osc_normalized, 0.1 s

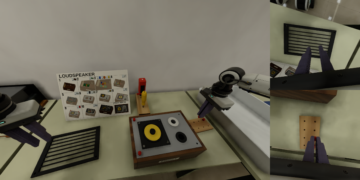R 388 -456 864, 0 0 -100, 100 -7 0, 6. L 360 298 950, 0 0 -100, -33 95 0, 24. Base. Camera 154 -17 1308, 76 -15 -63, -19 -98 0

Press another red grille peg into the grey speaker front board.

[0.010, 0.099, 0.103, 0.000, 0.000, 0.000, 1.00, 0.000, 0.000, 0.000, 0.000, 0.000, 0.000, 0.62, 0.000, 0.000, 0.000]
